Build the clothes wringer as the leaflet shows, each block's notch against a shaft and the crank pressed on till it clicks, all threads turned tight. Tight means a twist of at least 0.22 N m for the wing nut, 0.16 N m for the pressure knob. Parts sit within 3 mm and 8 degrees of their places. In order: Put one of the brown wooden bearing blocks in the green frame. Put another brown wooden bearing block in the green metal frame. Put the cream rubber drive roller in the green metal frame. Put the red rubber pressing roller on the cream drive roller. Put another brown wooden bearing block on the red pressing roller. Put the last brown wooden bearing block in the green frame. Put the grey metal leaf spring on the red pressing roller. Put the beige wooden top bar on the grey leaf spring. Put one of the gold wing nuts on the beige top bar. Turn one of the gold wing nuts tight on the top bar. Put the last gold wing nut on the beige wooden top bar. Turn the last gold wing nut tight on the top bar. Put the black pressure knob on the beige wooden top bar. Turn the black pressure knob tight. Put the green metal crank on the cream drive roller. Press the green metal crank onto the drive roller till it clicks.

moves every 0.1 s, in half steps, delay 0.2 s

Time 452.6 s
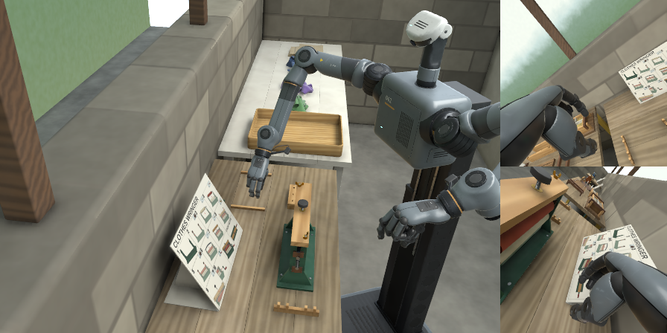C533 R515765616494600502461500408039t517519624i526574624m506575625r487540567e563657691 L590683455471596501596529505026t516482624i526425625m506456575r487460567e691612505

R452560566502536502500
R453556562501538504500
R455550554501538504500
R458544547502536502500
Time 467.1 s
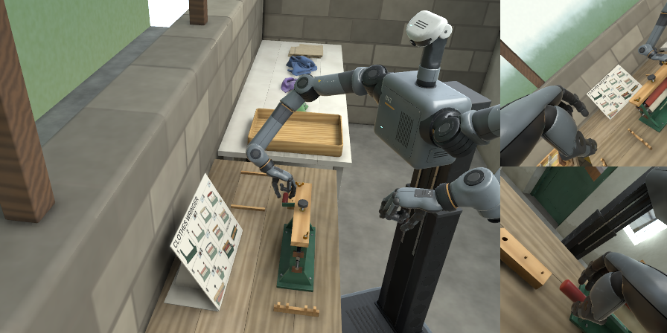C533 R544782634512596476598485487033t517523624i526573624m506572625r487541562e565685686 L594682471473595514589530465026t516482624i526425625m506456575r487460567e692614503

R500492500
R500480500r500500501
R500470500
R500464500
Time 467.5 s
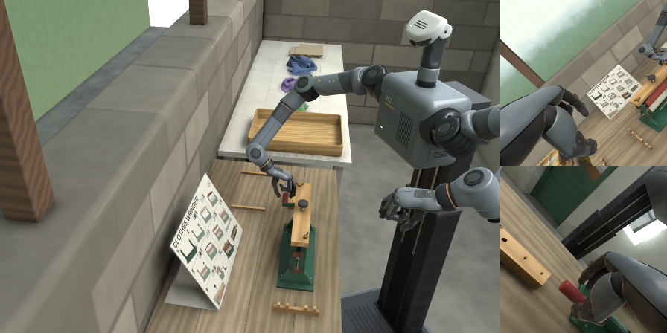C533 R544781634512596476598485488034t517521623i526572624m506573624r487540566e565684687 L594682471473595514589530465026t516482624i526425625m506456575r487460567e692614503

R500470500
hold
R500498500
hold
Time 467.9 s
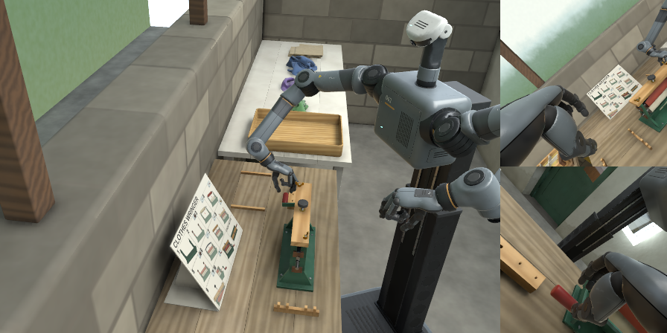C533 R544774634512596476598485488034t517521624i526572624m506573624r487540566e565680690 L594682471473595514589530465026t516482624i526425625m506456575r487460567e692614503

hold
R500500502502508500500t500501500
R502500502502516502500t500507499i500497500m500497500r500500499
R502500502504522503500t500502500i500499500m500498500r500500501
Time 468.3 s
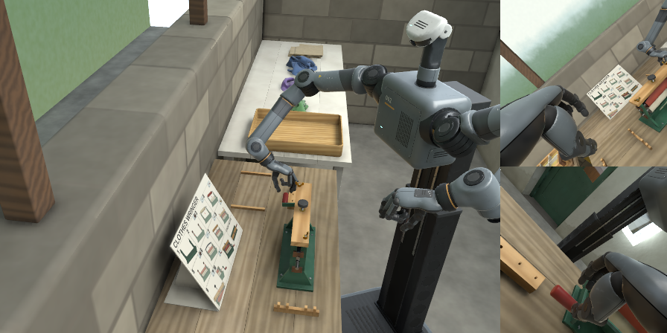C533 R544774634512596476598485487034t517521624i526572624m506573624r487540566e565680690 L594682471473595514589530465026t516482624i526425625m506456575r487460567e692614503

R501500504506526503500t500505500i500498500m500498500r500499500
R501498504505528505500t501512498i500494499m500494499r500500498
R501500504503528505500t500499500i500499500m500499500r500500501
R501500504504528503500i500501500r500500501
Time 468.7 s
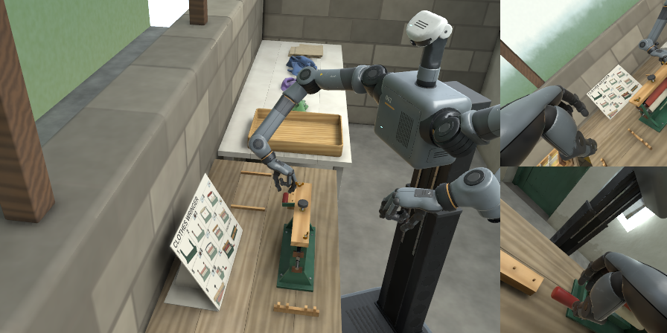C533 R544774635506597478594488469028t517526623i526570624m506570624r487540567e568679693 L594682471473595514589530465026t516482624i526425625m506456575r487460567e692614503

R502500502506528503500m500503501
R500500502506528503500
R499500504506528503500
R501500504506528501500
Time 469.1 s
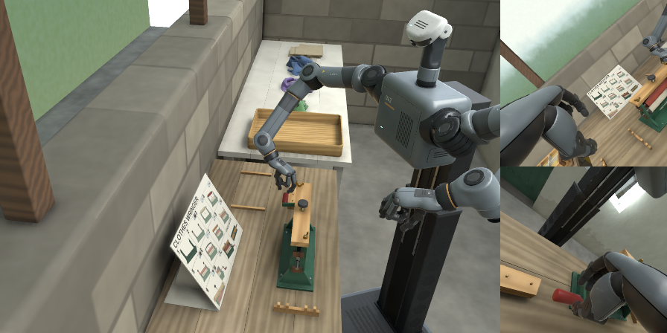C533 R544775635499598481586491450028t517525623i526570624m506570625r487540567e571677698 L594682471473595514589530465026t516482624i526425625m506456575r487460567e692614503

R501500504506528501500
R500500502506526501500
R500498502504526501500
R500500502504528501500
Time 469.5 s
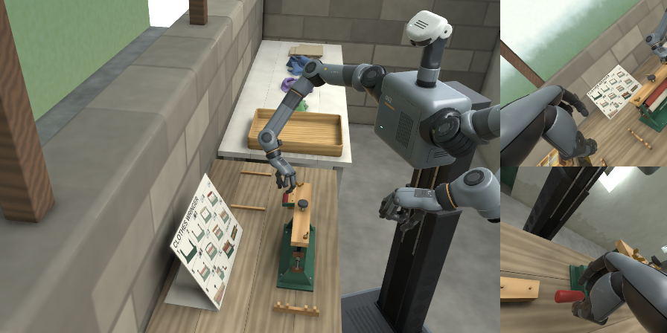C533 R544775636495599487573495432029t517524623i526570624m506570625r487540567e575674702 L594682471473595514589530465026t516482624i526425625m506456575r487460567e692614503

R500500502506528501500
R502500502506528501500
R499500504506528501500
R500500502506528499500
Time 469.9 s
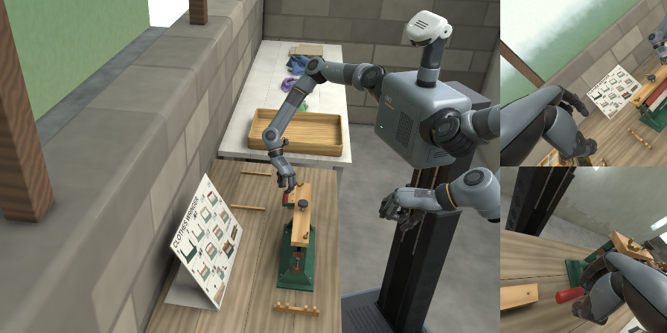C533 R543774637492599492558498418029t517524623i526570624m506570625r487540567e577672705 L594682471473595514589530465026t516482624i526425625m506456575r487460567e692614503

R500500502506528499500
R500500502506528499500
R499500504504528499500
R499498504504526499500
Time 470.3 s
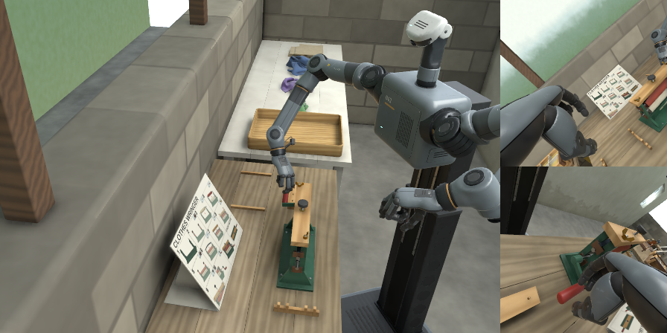C533 R543775637492600499539502408029t517524623i526570624m506570625r487540567e579670707 L594682471473595514589530465026t516482624i526425625m506456575r487460567e692614503

R500500502507528497500
R498500502507528497500
R497500504505528497500
R497500504505528497500
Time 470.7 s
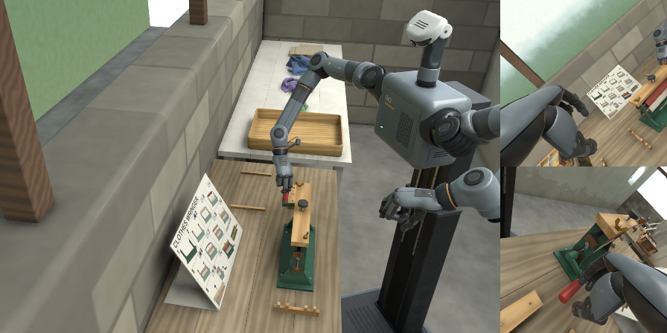C533 R543775638494600505519506402029t517524623i526570624m506570625r487540567e581668708 L594682471473595514589530465026t516482624i526425625m506456575r487460567e692614503

R500500502505528497500
R499500504505526497500
R497498504505526497500e493484496
R500500502505522497500
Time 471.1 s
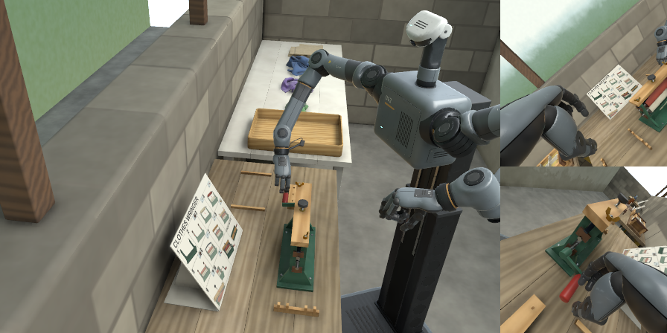C533 R543775639498600509498509400029t517524623i526570624m506570625r487540567e581666709 L594682471473595514589530465026t516482624i526425625m506456575r487460567e692614503

R498500500502516498500
hold
R502500502500502500500
hold
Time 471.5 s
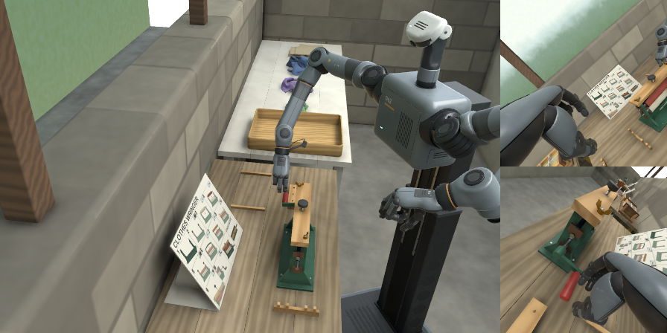C533 R542775640502599512484512402029t517524623i526570624m506570625r487540567e580663708 L594682471473595514589530465026t516482624i526425625m506456575r487460567e692615504

hold
R502508500
R502518500
R504526501
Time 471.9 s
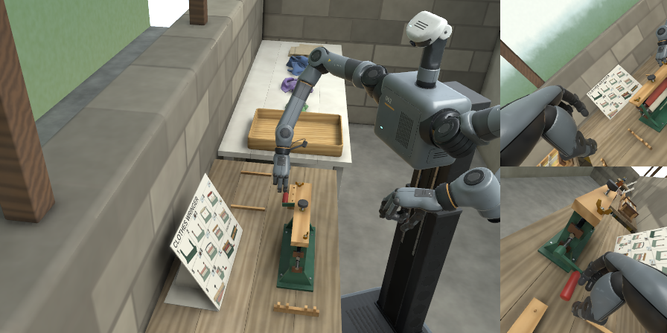C533 R543775640502599512484512402029t517524623i526570624m506570625r487540567e580663708 L594682471473595514589530465026t516482624i526425625m506456575r487460567e692615504

R504532501
R504536501
R504536499
R508534500
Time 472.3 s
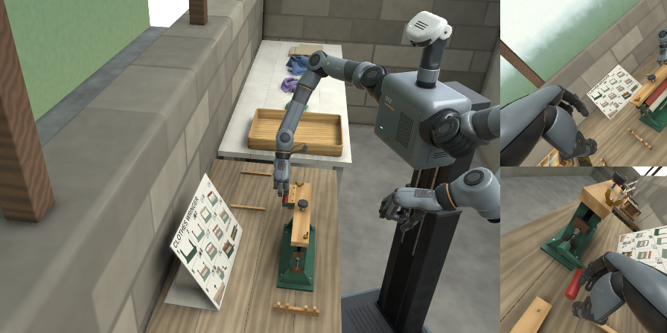C533 R543781640502599512484512402029t517524623i526569624m506570625r487540567e579666708 L594682471473595514589530465026t516482624i526425625m506456575r487460567e692615504

R511534498
R515532497
R519530498i500501501
R521528498
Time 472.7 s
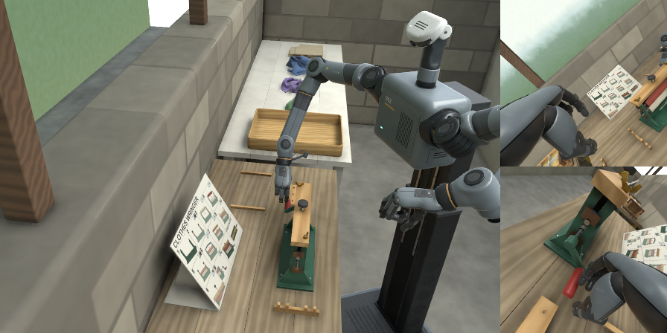C533 R545788639502599512484512402029t517524623i526569624m506570625r487540567e579672706 L594682471473595514589530465026t516482624i526425625m506456575r487460567e692615504

R525526497
R529524496
R530520494500498500500
R530516494
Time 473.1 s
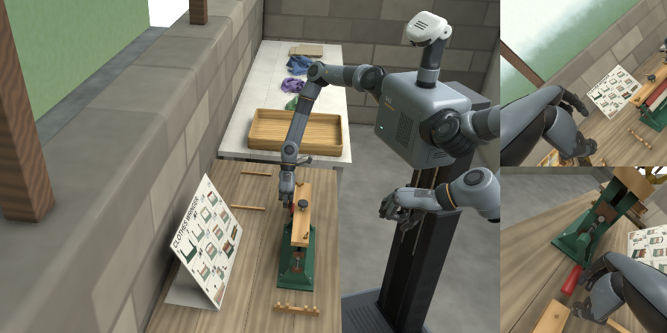C533 R550794639502599512483512402029t517524623i526570625m506570625r487540567e580677706 L594682471473595514589530465026t516482624i526425625m506456575r487460567e692615504

R525510495
R521508498i500501500
R516506499
R513504498i500501499
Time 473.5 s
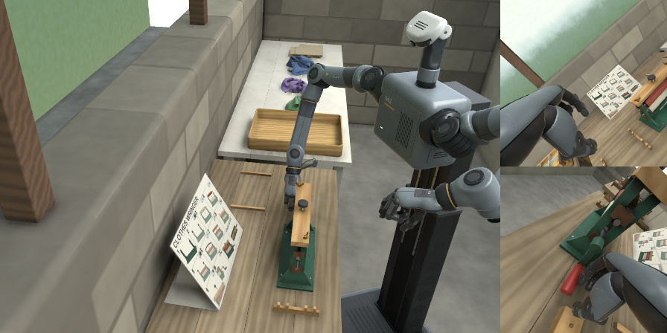C533 R556797638502599512484512402029t517524623i526569625m506570625r487540567e580679706 L594682471473595514589530465026t516482624i526425625m506456575r487460567e692615504

R508502500
R502500498
hold
hold
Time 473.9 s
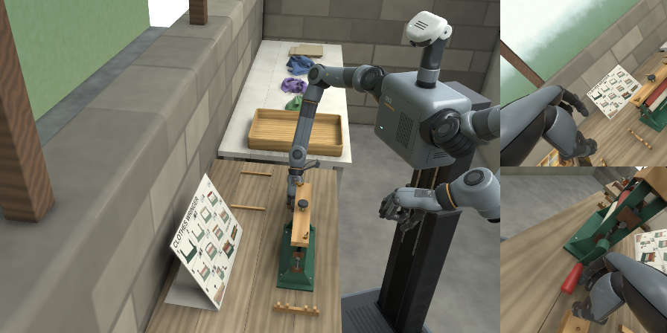C533 R558798638502599512484512402029t517524623i526570624m506570625r487540567e581679706 L594682471473595514589530465026t516482624i526425625m506456575r487460567e692615504

Ri500501501
hold
R496498501
R491496504
R485496505
R482494507
R483484505i500499500
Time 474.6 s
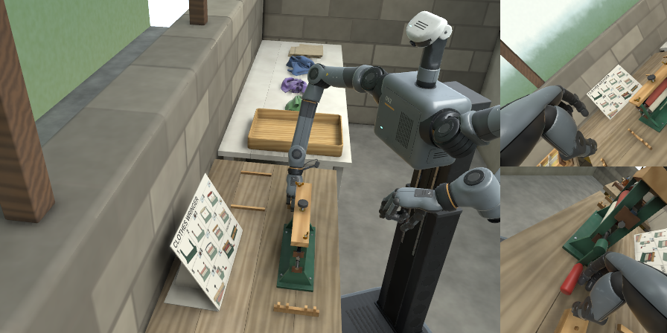C533 R557798638502599512484512402030t517524623i526571625m506570625r487540567e581679706 L594682471473595514589530465026t516482624i526425625m506456575r487460567e692615504

R487474504502502500500
R495468503
R502464502500500500500
R520476504496500499500
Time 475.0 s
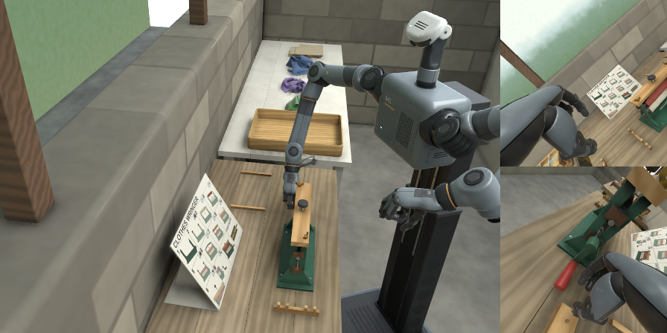C533 R554794639502599512484512402029t517524623i526570625m506570625r487540567e580676707 L594682471473595514589530465026t516482624i526425625m506456575r487460567e692615504

R533492507496500499500
R541502508496500501500
R541504508496500501500
R539508508496500501500
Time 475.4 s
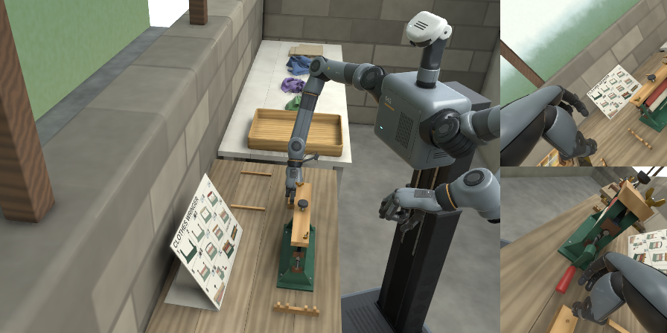C533 R557789640502599511483511402029t517524623i526570625m506570625r487540567e583672709 L594682471473595514589530465026t516482624i526425625m506456575r487460567e692615503

R536510505
R523512498498500500500
R507512495
R501510496
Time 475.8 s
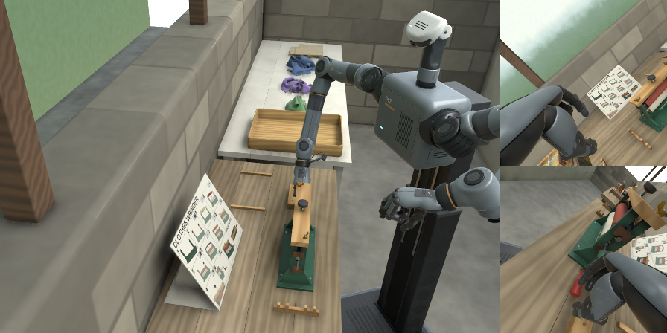C533 R566791641501600508483508402029t517524623i526570625m506570625r487540567e589674713 L594682471473595514589530465026t516482624i526425625m506456575r487460567e692615503

R498504498
hold
hold
hold
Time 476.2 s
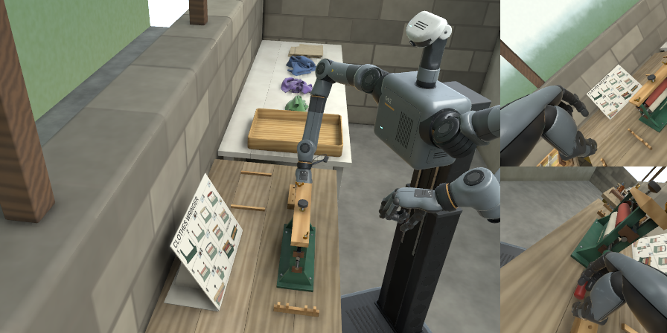C533 R566793640501600508483508402029t517524623i526570625m506570625r487540567e589676713 L594682471473595514589530465026t516482624i526425625m506456575r487460567e692615503

R500498498
R499498496
R495500493498498500500
R496500491
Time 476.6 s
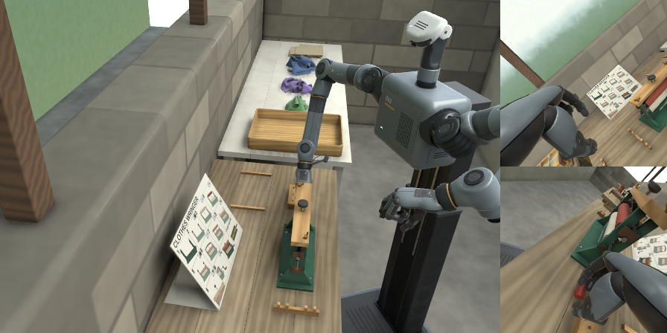C533 R566793640501600507483508402029t517524623i526570625m506570625r487540567e589676713 L594682471473595514589530465026t516482624i526425625m506456575r487460567e692615504

R498500489
R498500489
R498500489
R498498489
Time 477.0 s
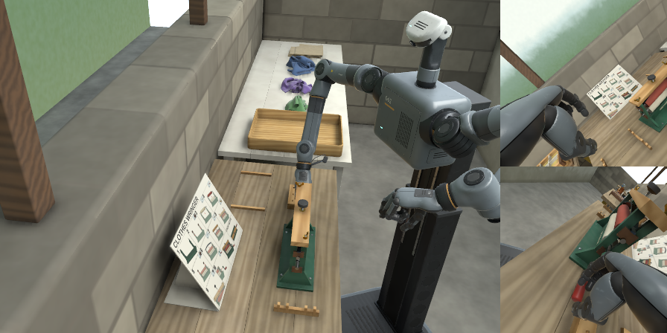C533 R566792638501600507484507402029t517524623i526570625m506570625r487540567e588676712 L594682471473595514589530465026t516482624i526425625m506456575r487460567e692615504

R498498489
R496500489
R496500487m500502500
R497500483
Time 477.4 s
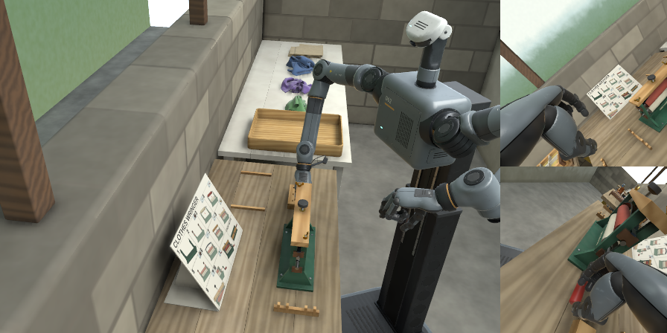C533 R565792636501600507484507402028t517524623i526570625m506568625r487540567e586676711 L594682472473595514589530465026t516482624i526425625m506456575r487460567e692615504

R496500481m500505500
R496500479m500508501 L499502494
R494500476m500510501
R493500472m500513502
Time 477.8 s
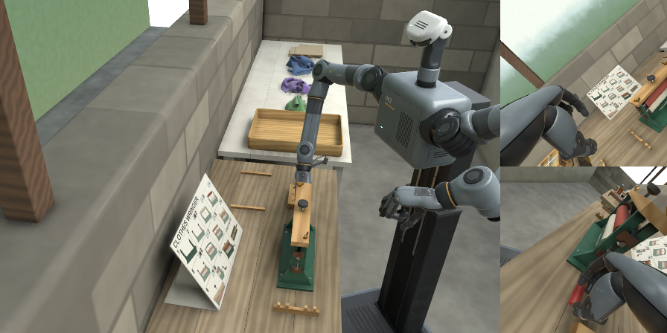C533 R565792635501600506484506402026t517524623i526570625m506563623r487540567e586677710 L594682472473595513589530464026t516482624i526425625m506456575r487460567e692615503

R493500472m500515502 L500504492
R493500472m500518502
Rm500519502
R497500493502500500500m500521502 B500500500
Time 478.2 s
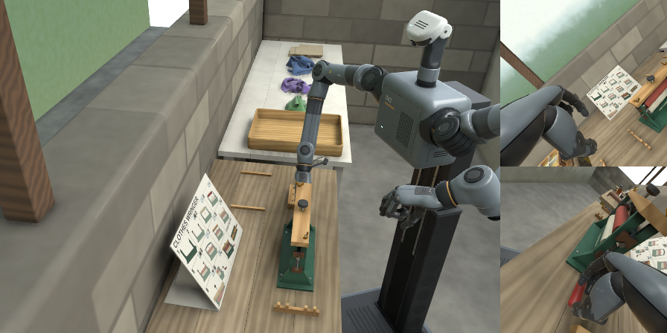C533 R565792635501600505483505402025t517524623i526570625m506561623r487540567e585677710 L595682473473595513589530464026t516482624i526425625m506456575r487460567e692615504

R497500493502498498500m500523502
Rm500520501
hold
hold
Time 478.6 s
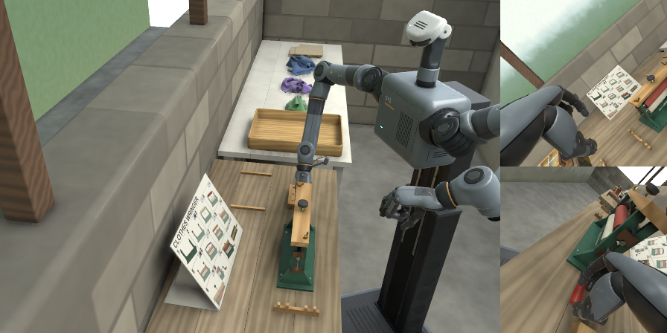C533 R565793636501600505483505402029t517524623i526570625m506569624r487540567e587678711 L595682472473595513589530464026t516482624i526425625m506456575r487460567e692615504

hold
R496494489504498501500
R496488497
R499470506504498499500m500511501
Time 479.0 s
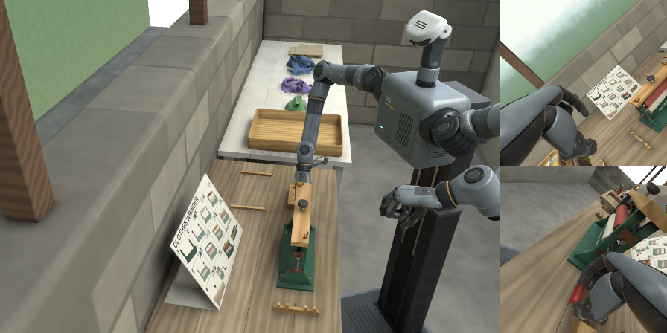C533 R565793636501600505483505402030t517524623i526570625m506572625r487540567e587677711 L595682473473595513589530464026t516482624i526425625m506456575r487460567e692615504

R499452514m500508501
R504438523502498500500m500503500
R512432531m500494500
R526428536m500488499 L500500502
